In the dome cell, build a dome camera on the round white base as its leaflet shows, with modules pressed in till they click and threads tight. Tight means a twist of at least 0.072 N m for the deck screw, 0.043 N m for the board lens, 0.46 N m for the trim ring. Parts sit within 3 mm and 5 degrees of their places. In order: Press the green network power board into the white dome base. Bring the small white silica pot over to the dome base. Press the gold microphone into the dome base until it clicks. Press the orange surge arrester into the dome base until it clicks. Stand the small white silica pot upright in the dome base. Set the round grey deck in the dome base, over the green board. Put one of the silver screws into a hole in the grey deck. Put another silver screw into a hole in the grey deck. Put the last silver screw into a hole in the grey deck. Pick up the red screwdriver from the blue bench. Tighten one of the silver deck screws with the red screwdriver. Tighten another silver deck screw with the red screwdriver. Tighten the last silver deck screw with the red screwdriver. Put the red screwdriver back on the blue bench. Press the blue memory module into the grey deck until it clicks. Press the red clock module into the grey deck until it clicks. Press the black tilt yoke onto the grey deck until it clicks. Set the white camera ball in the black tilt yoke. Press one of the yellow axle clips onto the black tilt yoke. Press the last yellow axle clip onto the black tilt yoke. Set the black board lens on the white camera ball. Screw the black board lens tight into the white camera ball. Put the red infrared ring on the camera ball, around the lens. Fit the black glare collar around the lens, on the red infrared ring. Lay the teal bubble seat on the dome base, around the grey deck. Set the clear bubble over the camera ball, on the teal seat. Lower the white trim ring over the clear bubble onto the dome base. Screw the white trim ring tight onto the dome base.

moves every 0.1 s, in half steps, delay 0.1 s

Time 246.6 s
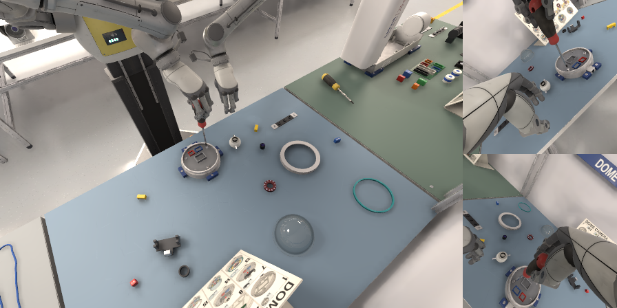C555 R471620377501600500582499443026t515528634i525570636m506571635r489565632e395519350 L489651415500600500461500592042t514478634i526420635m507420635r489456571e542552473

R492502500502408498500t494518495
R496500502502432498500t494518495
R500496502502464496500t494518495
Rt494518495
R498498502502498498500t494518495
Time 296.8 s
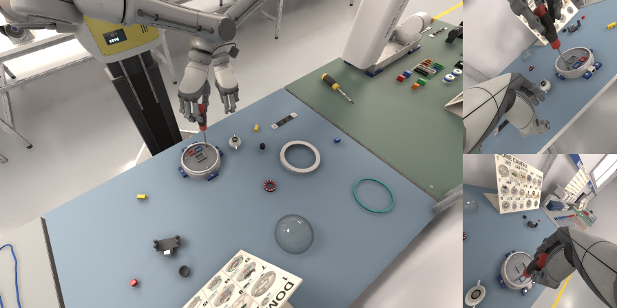C555 R472624377500600499455499411026t515528634i525569635m507571635r489565632e419533362 L489651415500600500461500592042t514478634i526420635m507420635r489456571e542552473

R496502500500516500500t493519495
R498502500500556500500t493519495
R498502500500574500500t493518495
R498502500500548500500t493518495
Rt493519495
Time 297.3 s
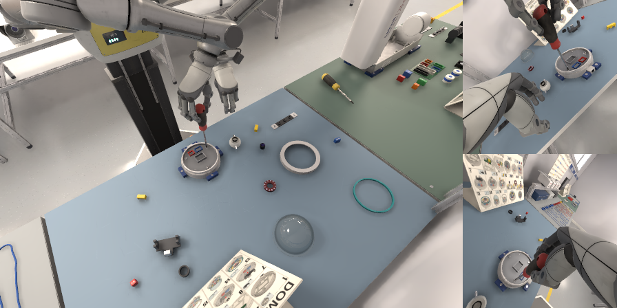C555 R471624377500600499430499429026t515528634i525569635m507571635r489565632e421537363 L489651415500600500461500592042t514478634i526420635m507420635r489456571e542552473

R494502502t493519495
R494502502502502500500t493519495
Rt493518495
Rt493519495
R498502500500508500500t493519495
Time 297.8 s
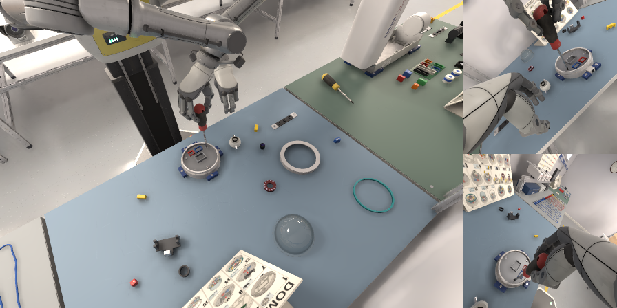C555 R471624377499600499425499434026t515528634i525569635m507571635r489565632e422538363 L488651415500600500461500592042t514478634i526420635m507420635r489456571e542552473

R496502500500530500500t493519495e510502510
R496502500500540500500t493519495e512498514
R498502500500526498500t493518495
Rt493519495
R496502502500502500500t493519495
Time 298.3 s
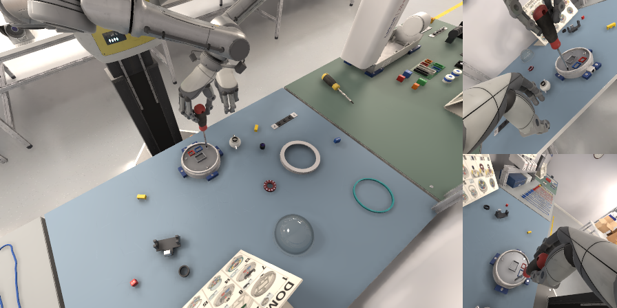C555 R471624376500600499413499450026t515528634i525569635m507571635r489565632e423538364 L489651415500600500461500592042t514478634i526420635m507420635r489456571e542552473

Rt493519495
R496502502500510500500t493519495
R496502500500532500500t493519495
R496502500500540500500t493519495
R496502500500526500500t493519495
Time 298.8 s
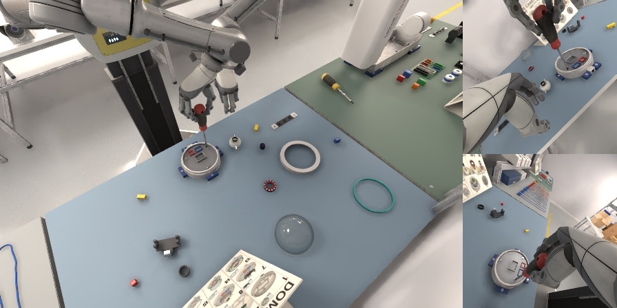C555 R471624376499600499409499459026t515528634i525569635m507571635r489565632e423539364 L488651415500600500461500592042t514478634i526420635m507420635r489456571e542552473

Rt493519495
Rt493519495
Rt493519495
R496502502502510500500t493519495
R496502500502532500500t493519495
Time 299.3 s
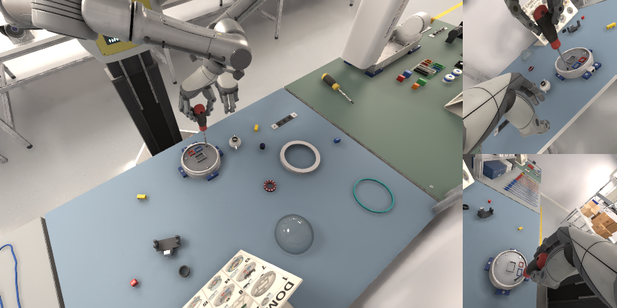C555 R471624376499600499405499470026t515528634i525569635m507571635r489565632e423541363 L488651415500600500461500592042t514478634i526420635m507420635r489456571e542552473

R496502498500540500500t493519495
R496502500500526500500t493519495m500495499
Rt493519495
Rt493519495
R496502502500502500500t493519495m500494498
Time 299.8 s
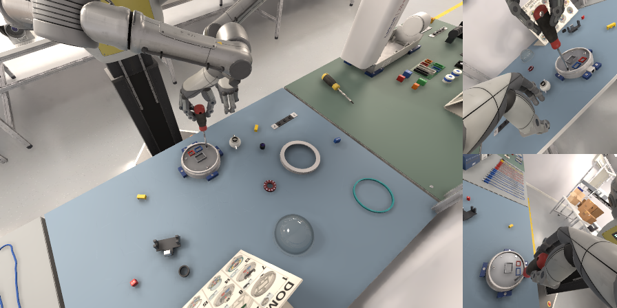C555 R471624376499600500401499490026t515528634i525569635m507571635r489565632e422543362 L488651415500600500461500592042t514478634i526420635m507420635r489456571e542552473

Rt493518495
Rt493518495
R496502500500510498500t493519495
R496502500500530498500t493519495
R496502500500540500500t493519495
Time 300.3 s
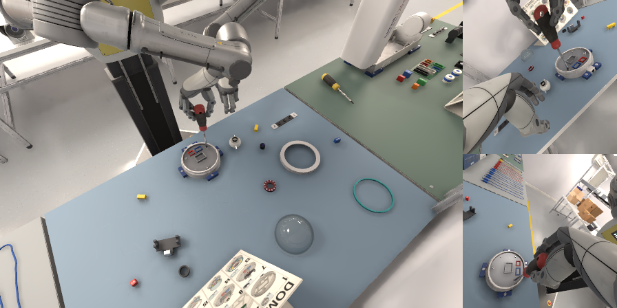C555 R471624376499600499400499493026t515528634i525569635m507571635r489565632e422544361 L489651415500600500461500592042t514478634i526420635m507420635r489456571e542552473

R496502500500528500500t493519494
Rt493519494
Rt493519494
Rt493519495
R496502502502510500500t493519495
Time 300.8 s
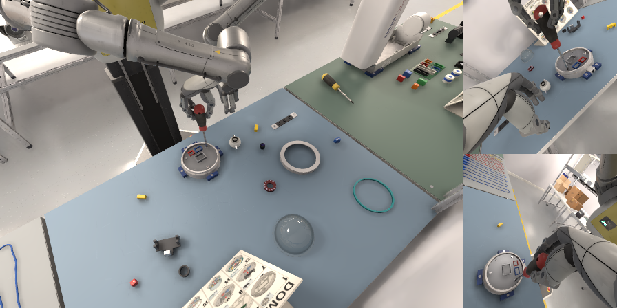C555 R471624376499600499401499511026t515528634i525569635m508571635r489565632e421546359 L488651415500600500461500592042t514478634i526420635m507420635r489456571e542552473

R496502500502532500500t493519495
R496502500500542500500t493519495
R496502500500528498500t493519495
Rt493519495
Rt493519495
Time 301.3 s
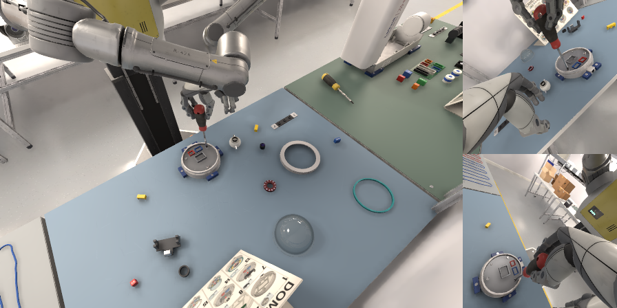C555 R471624376499600500405499531026t515528634i525569635m508571635r489565632e419548357 L488651415500600500461500592042t514478634i526420635m507420635r489456571e542552473

Rt493519495
Rt494519495
Rt494519495
Rt494519495
Rt494519495
Rt494519495
R498502500500494500500t494519495
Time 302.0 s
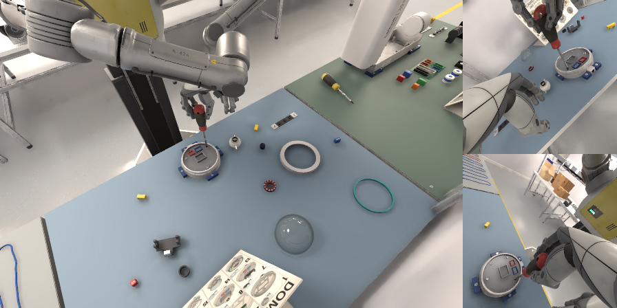C555 R471624376499600500405499531026t515528634i525569635m508571635r489565632e419548357 L488651415500600500461500592042t514478634i526420635m507420635r489456571e542552473

R498502500500466500500t494519495e518490520
R498502502500448500500t494519495
R498500502500462500500t494519495
R496498502t494518495
R496496500t494518495
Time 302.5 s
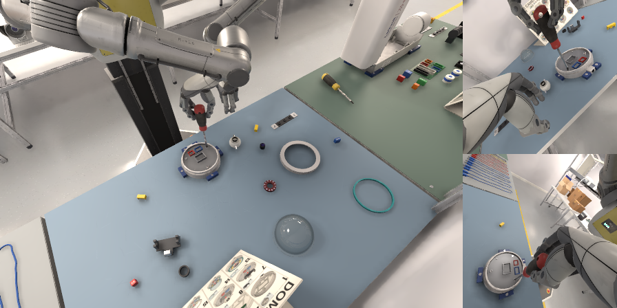C555 R471624376499600500400499506026t515528634i525569635m507571635r489565632e421545360 L489651415500600500461500592042t514478634i526420635m507420635r489456571e542552473

R496494500t494518495
R496490500t494518495
R496488502t494518495
R498490502t494518495
Rt494518495
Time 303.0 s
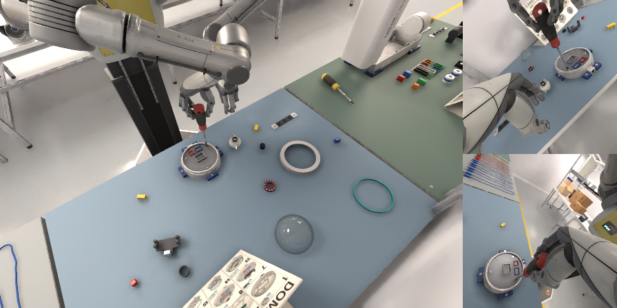C555 R471623376499600500400499505026t515528634i525569636m507571635r489565632e421544360 L489651415500600500461500592042t514478634i526420635m507420635r489456571e542552473

Rt494518495
Rt494518495
Rt494518495
Rt494518495
R496498502t494518495
Rt494518495
Rt494518495
R496496500t494518495
R496484500500498500500t494518495
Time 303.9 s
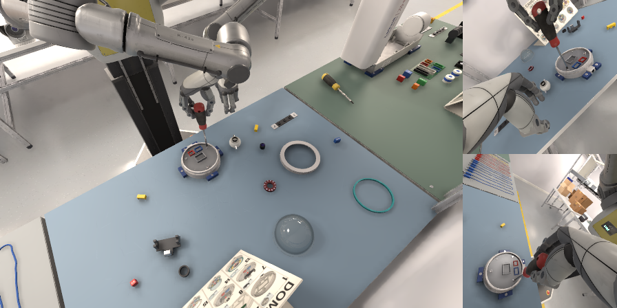C555 R471623376499600500400499505026t515528634i525569636m507571635r489565632e421544360 L489651415500600500461500592042t514478634i526420635m507420635r489456571e542552473

R496474500500492500500t494518495i498489497
R496474496500472500500t494518495e506472516
R498480490498450500500t494518495e510456528
R498486486498430500500t494518495e506454526
R498490484500418500500t494518495e498456518
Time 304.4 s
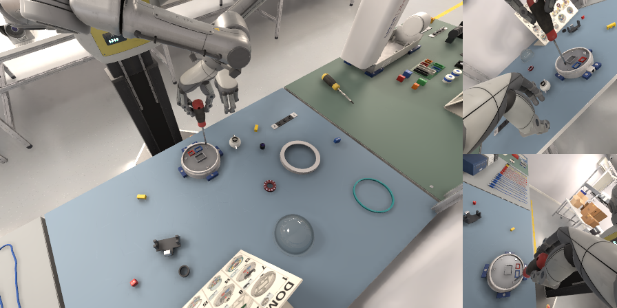C555 R471618374499600499402499479026t515528634i525570636m507571635r489565632e421537363 L489651415500600500461500592042t514478634i526420635m507420635r489456571e542552473

R498494480500412500500t494518495
R498496478500408500500t494518495
R498498480498408500500t494518495
R498498482498408500500t494518495
R498498482500408500500t494518495e454476470
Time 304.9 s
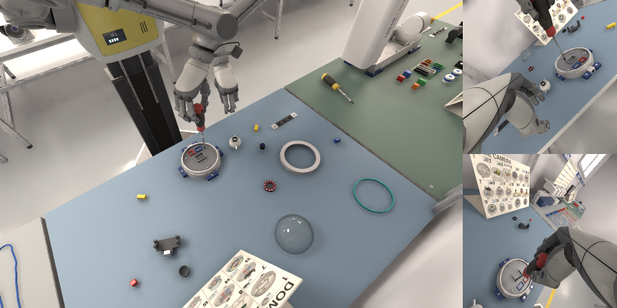C555 R471618369500600499448499414026t515528634i525570636m507571635r489565632e417526364 L488651415500600500461500592042t514478634i526420635m507420635r489456571e542552473

R498498480500408498500t494518495
R496500480500408498500t494518495
R496498480500408498500t494518495
R498498480500408498500t494518495
R498498480500408498500t494518495
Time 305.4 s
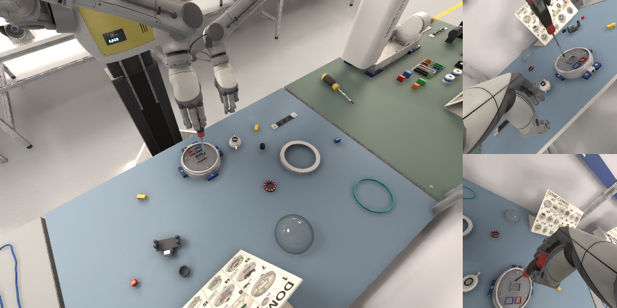C555 R472618364500600499530499405026t515528634i525570636m507571635r489565632e402520355 L488651415500600500461500592042t514478634i526420635m507420635r489456571e542552473

R498500480500408500500t494518495
R496500480502410500500t494518495e414516452
R496500482502414498500t494518495e424520460
R496500484502422498500t494518495
R498502486502434498500t494518495
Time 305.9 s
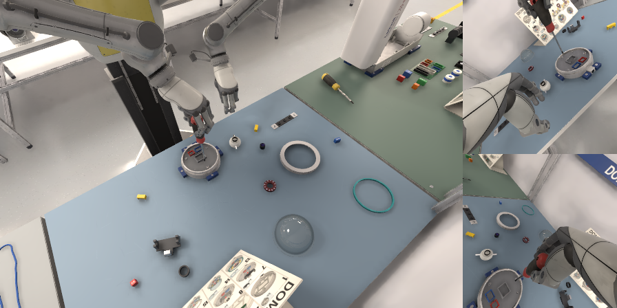C555 R472618359500600499590500457026t515528634i525570636m507571635r489565632e382521344 L488651415500600500461500592042t514478634i526420635m507420635r489456571e542552473

R498504486504446498500t494518495
R500506488504456496500t494518495
R500508490502466496500t494518495
R498510494502480498500t494518495
R498508498502490498500t494518495
